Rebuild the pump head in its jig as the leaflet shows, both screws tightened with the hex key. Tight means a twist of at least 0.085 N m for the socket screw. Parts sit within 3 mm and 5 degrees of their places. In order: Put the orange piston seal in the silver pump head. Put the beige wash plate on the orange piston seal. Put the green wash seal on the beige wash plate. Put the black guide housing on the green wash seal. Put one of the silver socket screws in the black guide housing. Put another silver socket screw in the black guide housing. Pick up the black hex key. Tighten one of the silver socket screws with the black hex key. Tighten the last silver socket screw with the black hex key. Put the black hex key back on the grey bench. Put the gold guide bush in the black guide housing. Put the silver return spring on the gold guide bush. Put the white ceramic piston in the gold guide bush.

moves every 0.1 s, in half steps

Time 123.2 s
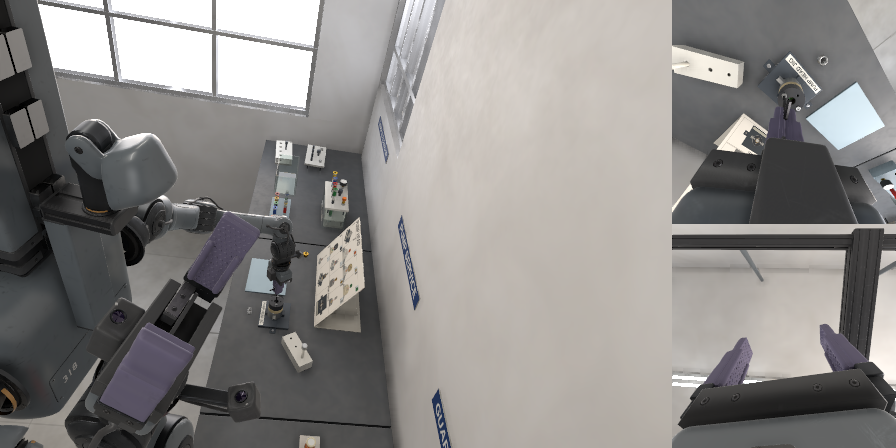C538 R491547296538408494519502598094e477688299 L498804524500600500441500581004e434706500

L500500500500392500500
L502502500500392500500e499530476
L500502500500392500500
L500500500500392500500
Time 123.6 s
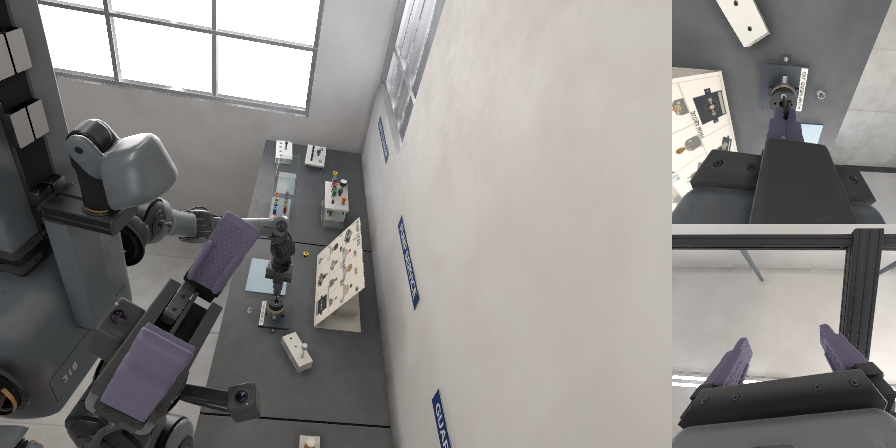C538 R491547296538408494519502598094e477688299 L498804524500600500400500500004e433712496

L502498502500392500500
L502500500500390500500e505528473
L500502500500392500500
L500502500500392500500
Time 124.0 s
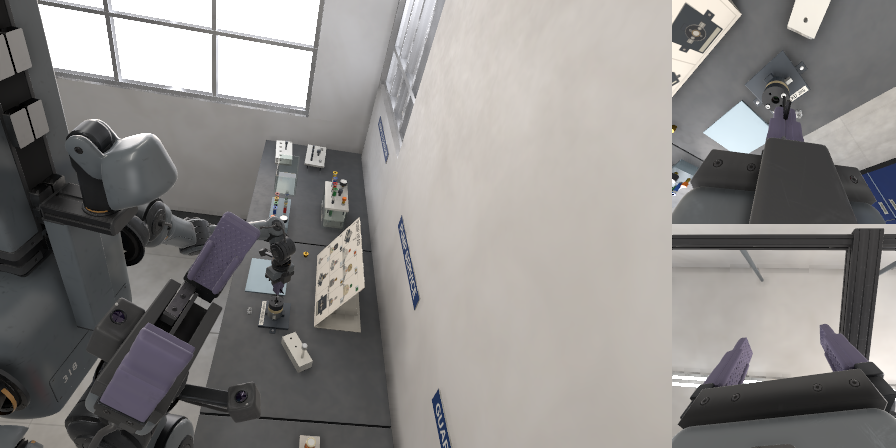C538 R491547296538408494519502598094e477688299 L498804524500600500433500426004e433718490

L502498502500392500500
L502498500500392500500e507530462
L500500500500392500500
L500502500500392500500
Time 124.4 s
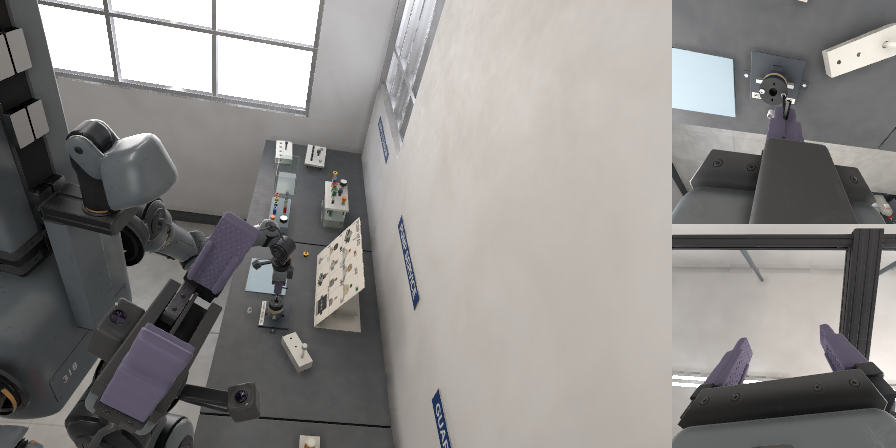C538 R491547296538408494519502598094e477688299 L498804524500600500511500401004e434724482

L500500502500392500500
L500500500500392500500
L500500500500392500500
L500500500500392500500
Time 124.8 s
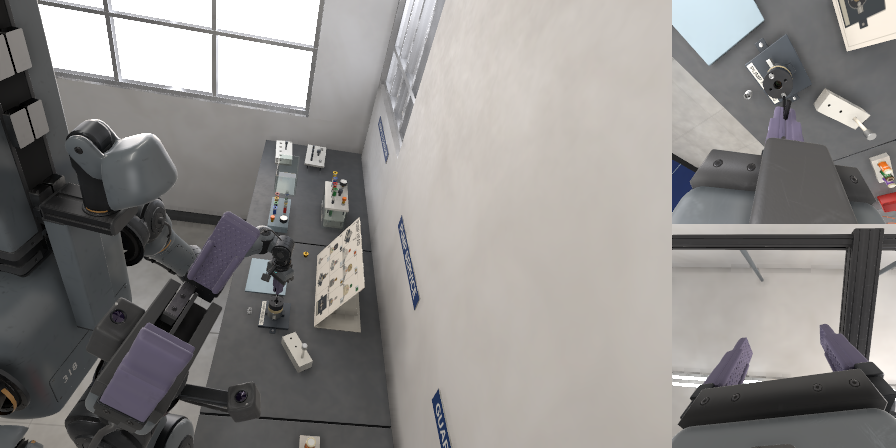C538 R491547296538408494519502598094e477688299 L498804524500600500581499442004e436730473

L500500500500394502500
L498500500500392502500
L500500502502392500500
L500500500502394500500
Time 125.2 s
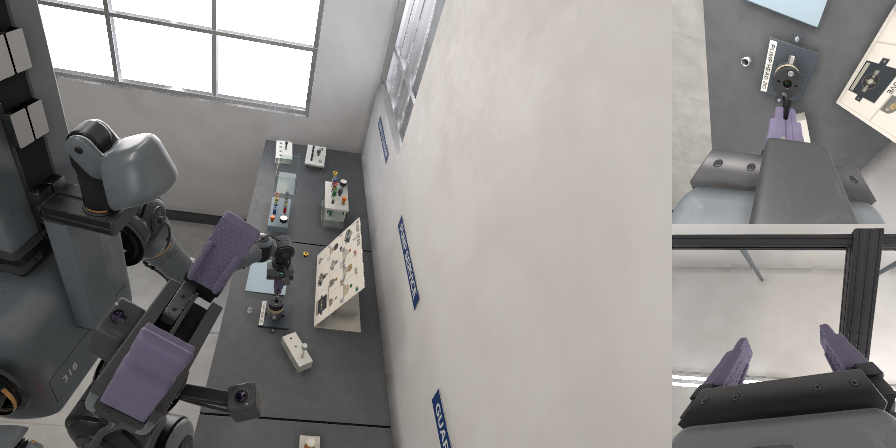C538 R491547296538408494519502598094e477688299 L498804524500600500598500522004e437734464

L500500500502394500500
L500500500502392500500
L498500500500392500500
L498500500500394500500
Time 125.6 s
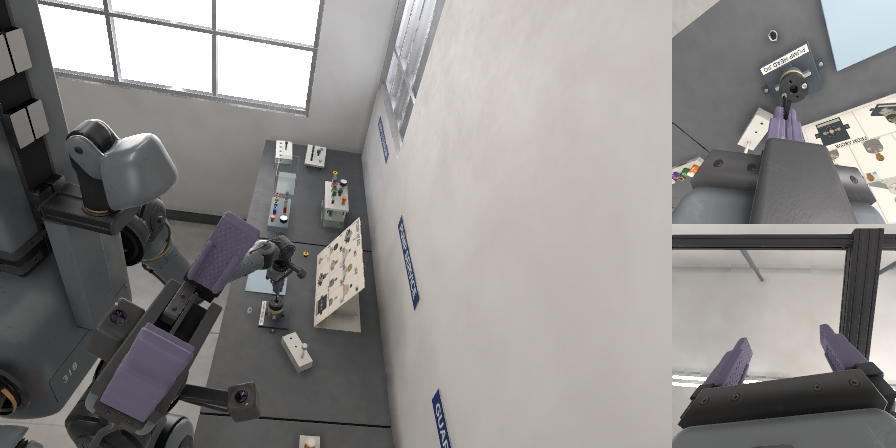C538 R491547296538408494519502598094e477688299 L498804524500600500549500587004e438735458

L500500500500400502500
L502500500500438502500
hold
L498500500502498500500
